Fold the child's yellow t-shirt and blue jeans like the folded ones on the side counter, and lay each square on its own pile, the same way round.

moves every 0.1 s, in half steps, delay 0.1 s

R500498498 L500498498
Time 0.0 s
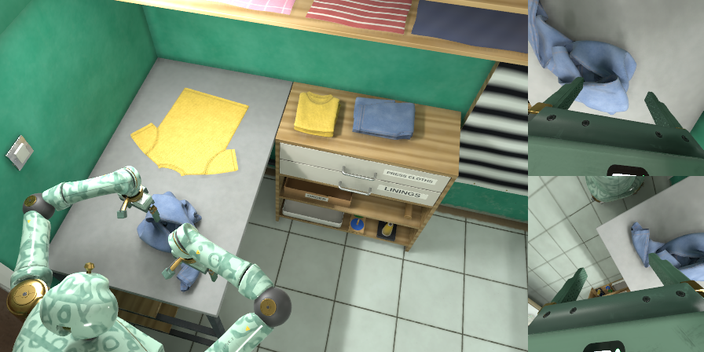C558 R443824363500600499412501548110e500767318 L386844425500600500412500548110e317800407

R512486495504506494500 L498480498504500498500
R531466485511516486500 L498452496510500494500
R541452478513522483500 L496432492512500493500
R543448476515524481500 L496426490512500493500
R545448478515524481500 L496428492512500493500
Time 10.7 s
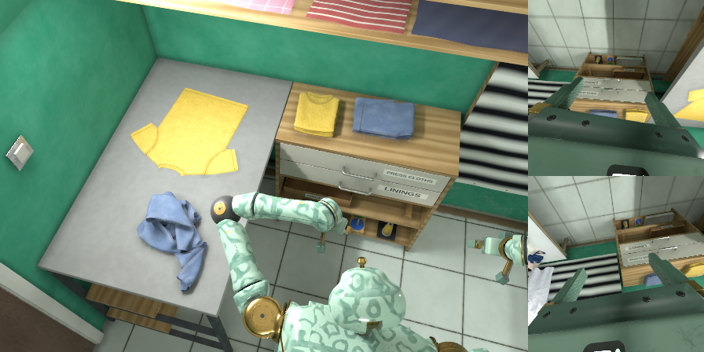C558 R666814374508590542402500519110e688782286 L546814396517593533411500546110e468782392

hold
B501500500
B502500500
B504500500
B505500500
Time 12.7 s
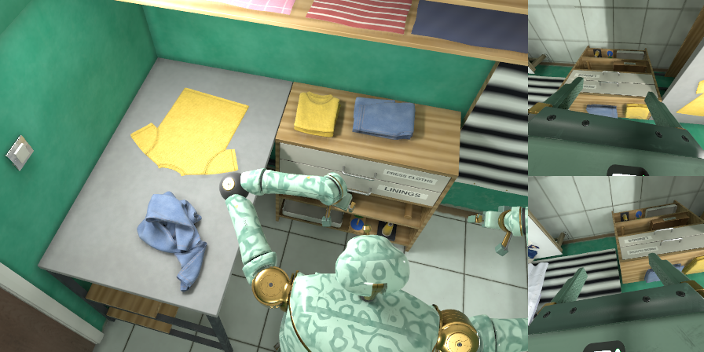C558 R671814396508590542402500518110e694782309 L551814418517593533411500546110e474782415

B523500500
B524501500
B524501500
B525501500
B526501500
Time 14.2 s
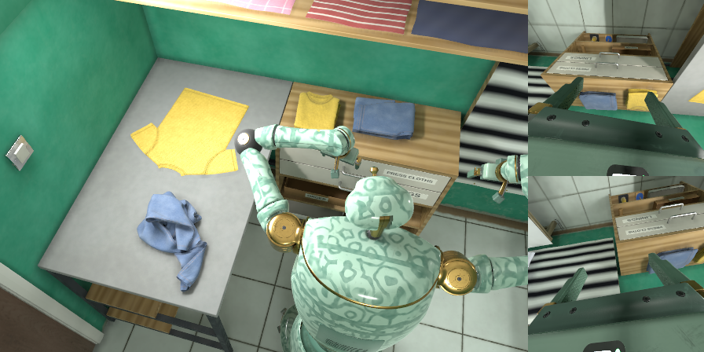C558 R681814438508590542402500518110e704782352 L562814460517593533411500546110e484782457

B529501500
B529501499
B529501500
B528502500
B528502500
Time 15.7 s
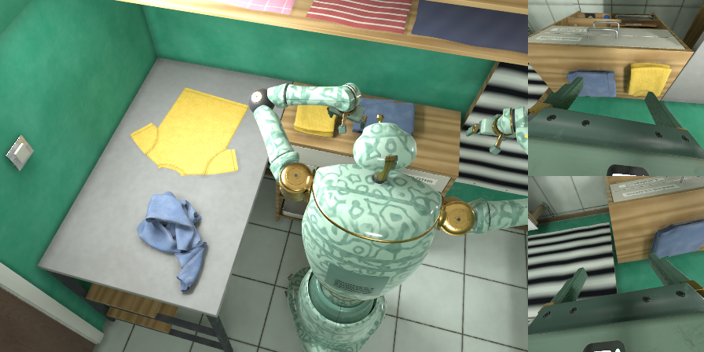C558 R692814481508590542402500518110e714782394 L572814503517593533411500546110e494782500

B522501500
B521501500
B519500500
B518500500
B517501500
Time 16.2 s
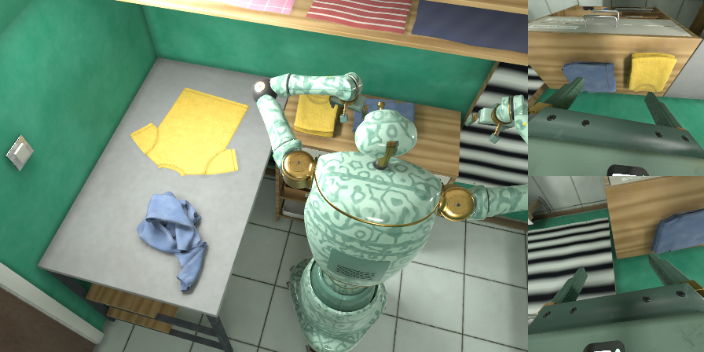C558 R694814492508590542402500518110e717782405 L574814515517593533411500546110e497782511

B516501500
B515501500
B514500500
B513500500
B511500500
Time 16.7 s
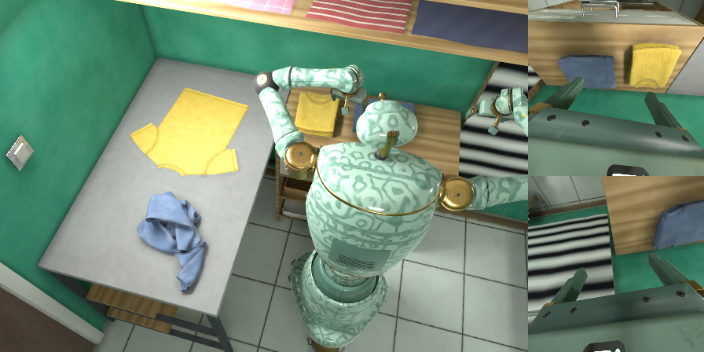C558 R696814500508590542402500518110e719782413 L576814523517593533411500546110e499782518

B510501500
B509501500
B508500500
B506500500
B505500500
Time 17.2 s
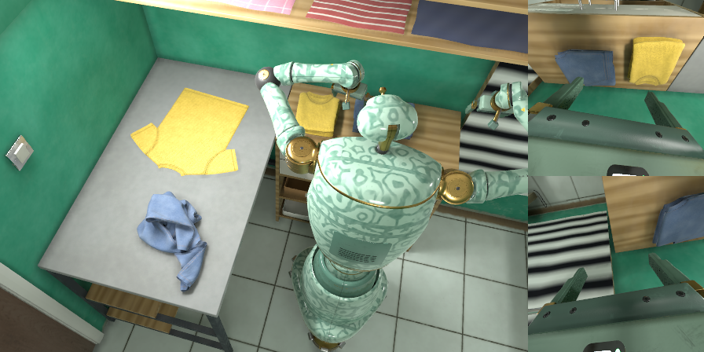C558 R697814505508590542402500518110e720782417 L577814527517593533411500546110e500782523

B504500500
hold
hold
hold
R490508496496512504500 L502506496498510502500
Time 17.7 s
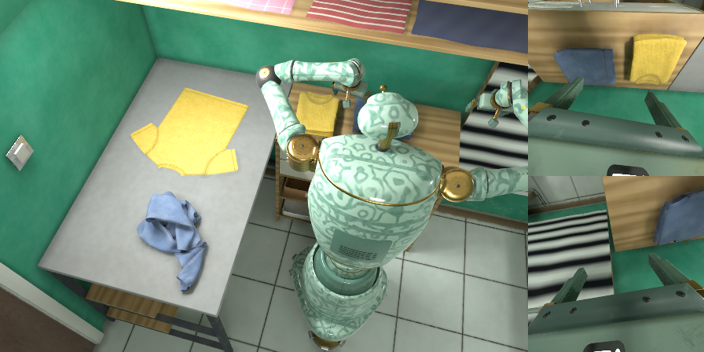C558 R698814506508590542402500518110e720782418 L578814529517593533411500546110e500782524

R480518495492524508500 L506514496496518506500
R476522495492530508500 L508516496496522506500
R476520493492530508500 L508516494496522506500
R476520491492530510500 L506516492496522506500
R476520493492528510500 L506516492496522506500
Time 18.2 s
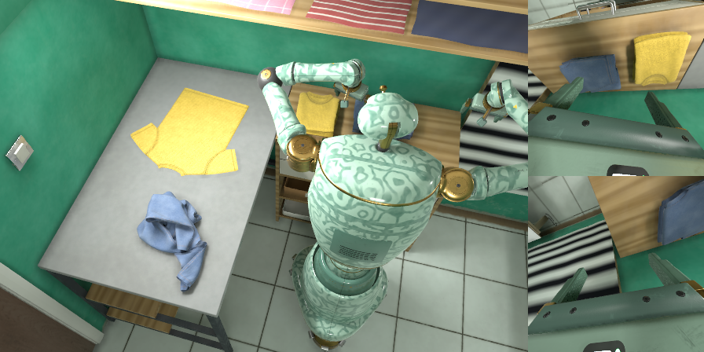C558 R693819505511594533409496541110e720780424 L580818527518595526420498561110e502786525

R476520493492528510500 L506514494496522506500
R476520493492528508500 L506514494494522506500
R474520493490530508500 L506516494494522506500
R474520493490528510500 L506516494496520506500
R476520493492528510500 L506516494496520506500e516518505
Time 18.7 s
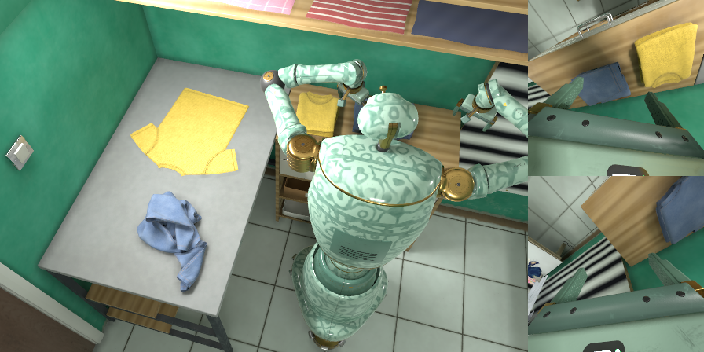C558 R686824503511597522424494565110e719778431 L581822526517597518435497576110e504791526

R476520491492530510500 L508514492496522506500e516520505
R476520493492530510500 L506516494496522506500e516520505
R474520493492528508500 L506516494496522506500
R474520493492528508500 L506516494496522506500
R474518493492528510500 L506514494496522506500
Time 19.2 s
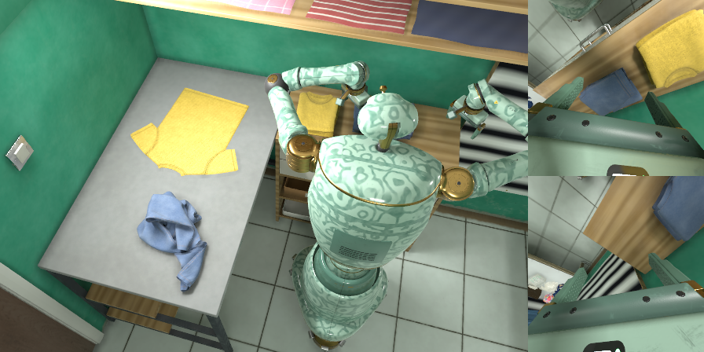C558 R679830501508599511445495584110e717779437 L583827525514598510452498588110e508796528

R474520493492528510500 L506514492496522506500
R474520493492528510500 L506514494496522506500
R474520493492528510500 L504516494496522508500
R476518493492526508500e495502516 L504514494496520506500
R486510495494516504500 L504508496
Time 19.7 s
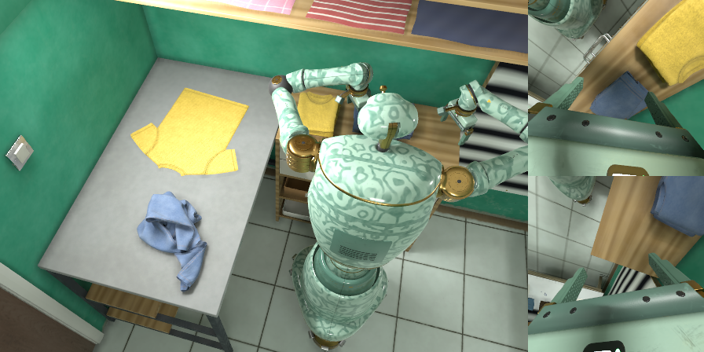C558 R672836499501600502470499595110e716781442 L585831523509600504472499596110e512799528

R494502498498506502500
L498500498500500500500
hold
hold
L500498500
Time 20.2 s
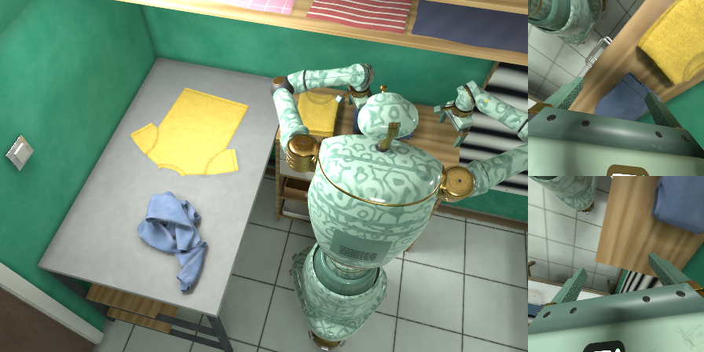C558 R671837499500600500475500597110e716781443 L585832523509600502475500597110e512799528

B500500502
B501501508
B503502517
B504504526
B504505534
B505506541
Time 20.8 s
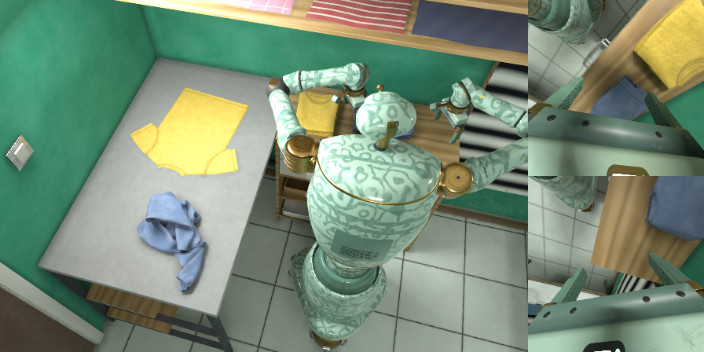C558 R665837506500600500469500595110e713781454 L578832525509600503469500595110e503799525

B506506550
B507507557
B508508563
B509510568
B509510572
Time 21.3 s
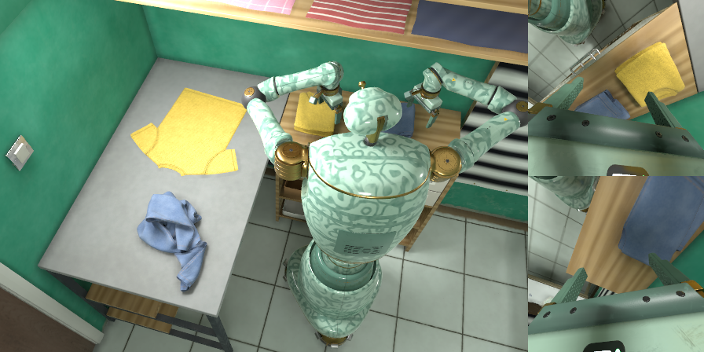C558 R641837526500600500450500587110e697781488 L552832527508600505450500586110e477799510

B510511576
B510511579
B510511580
B510511581
B510511582
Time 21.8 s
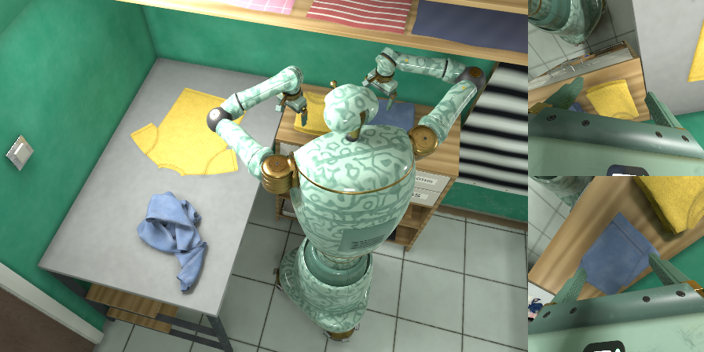C558 R601837546500600500427500568110e665781526 L515832520506600507427500568110e448799482

B510511581
B510511578
B510511575
B509510571
B508509566
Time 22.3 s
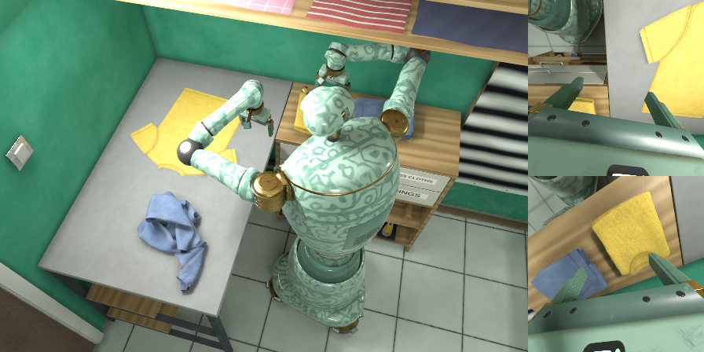C558 R552837553500600500409500541110e624781552 L479832501504600509409500541110e429799448

B508508561
B507507555
B506506547
B505506540
B504505532
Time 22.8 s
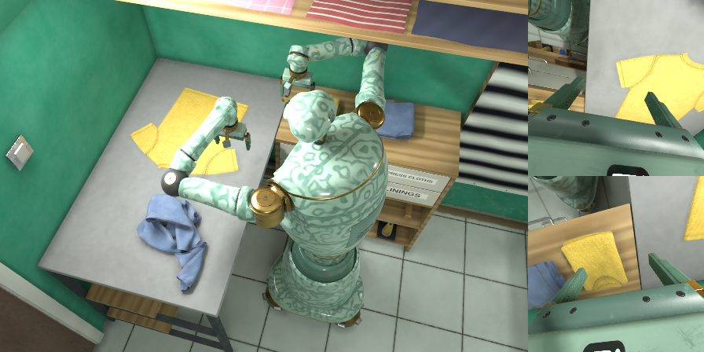C558 R524837550500600500403500524110e593781563 L462832486502600509403500524110e422799422

B503503523
B502501515
hold
hold
hold
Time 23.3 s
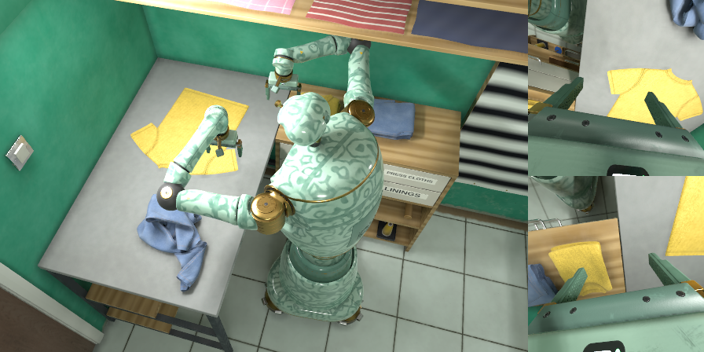C558 R515837548500600500402500518110e585781565 L457832480502600509402500517110e422799415

hold
hold
R475518517500504500488 L502520510498504500489
R452536534500506500477 L505542518498506500478
R440546541500506500500 L503554524498508502500
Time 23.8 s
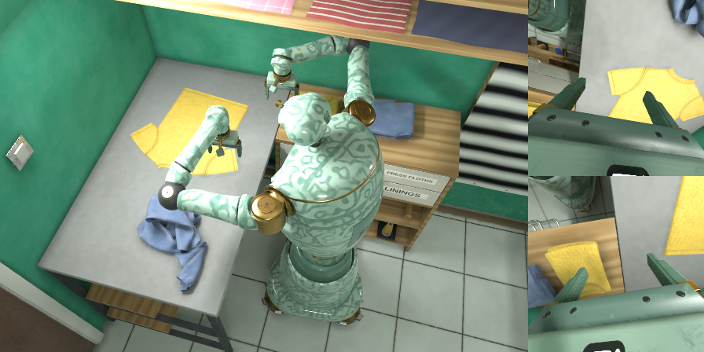C558 R510841551500600500402500520087e580782565 L458836482502600508402500520088e423803417

R442546541500508500488 L503552524498508502489
R444544539500508502500 L507548522498508502500
R442544539500508502488 L505550522498508500488e517546521
R440544539502508502500 L503550522496508500500e519548521
R440546541502508500488 L503550522498506502489
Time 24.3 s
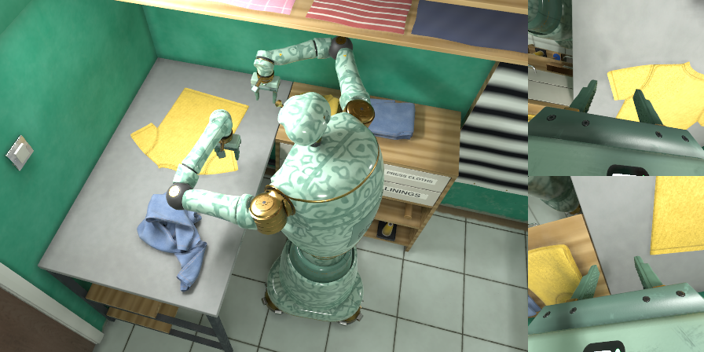C558 R494853562500600500404500528063e566787566 L458851488501600504404500527065e427814423

R442546541500506502500 L505550522498506502500
R442544539500506502489 L505550522498508502489
R442544539502508502500 L505548524498508502500
R440544541502508502488 L505550522498508500489
R440544541500508500500 L505550522498508500500e527544517
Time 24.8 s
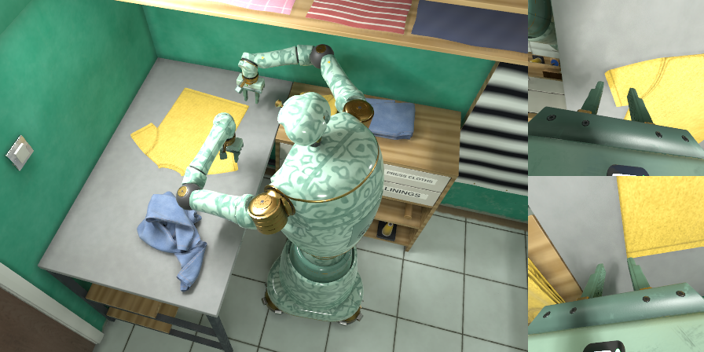C558 R479865574500600500406500534028e548795562 L459865495501600501406500534032e432825429

R444542537500508500500 L505546522498506502500e529542517
R467526522502504502500 L501528512500504502500
R490506508 L502508502
R500498500
L502498500500500500500
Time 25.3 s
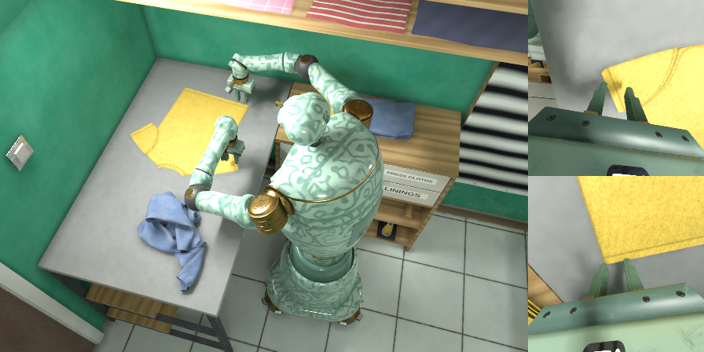C558 R471871579500600500407500537028e538800557 L460871498500600500407500537032e436830431

hold
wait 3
L500498498
hold
R502496498
hold
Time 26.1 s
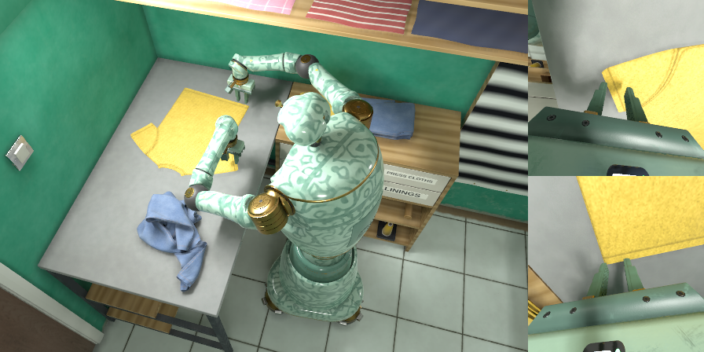C558 R471871579500600500407500537028e538800557 L460871498500600500407500537032e436830431

R500498500
hold
R500514498 L502512500
R502540494 L502538500
R502546494 L502544500
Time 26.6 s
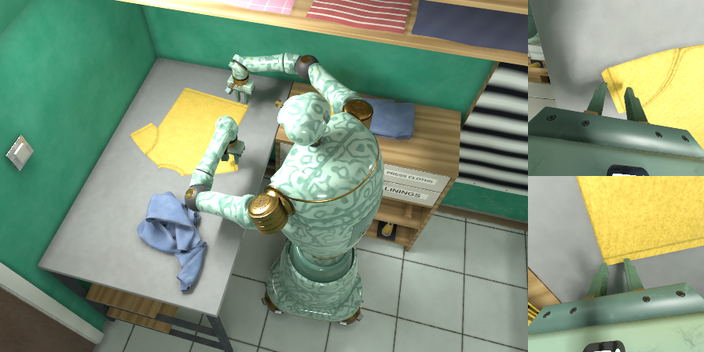C558 R471875579500600500407500537028e538802557 L460875498500600500407500537032e438833430

R500524496 L500524500
hold
L502498498
hold
R500500500
R500502500 L500502500
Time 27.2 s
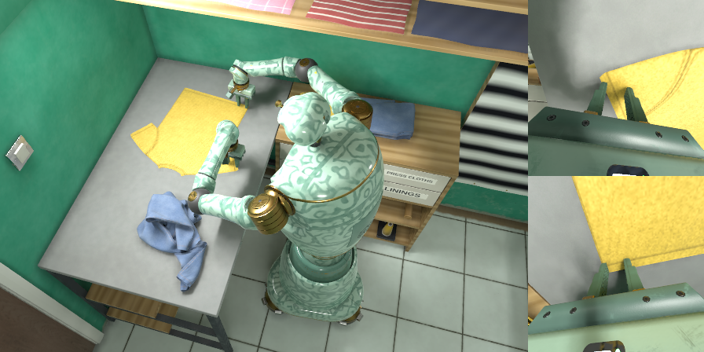C558 R471878578500600500407500537028e537804556 L460878498500600500407500537032e439835430

R500504500 L500504500
R502506500 L502506498
R502506498 L502506498
R500506498
R500508500500500500495 L500504498500500500495
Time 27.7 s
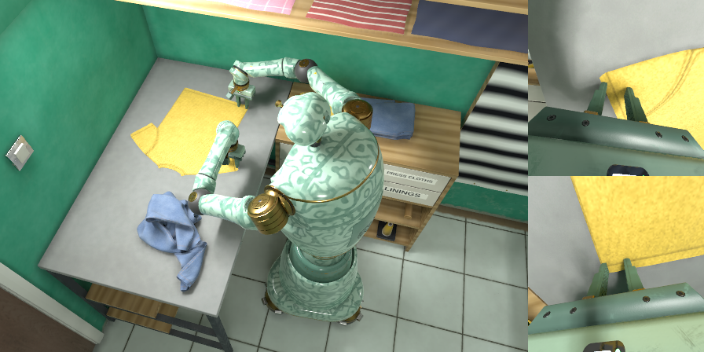C558 R471880578500600500407500537028e537805556 L460879498500600500407500537032e439835430

hold
hold
L500506500
R502506498500500498496 L500506500498500500495
L500504500
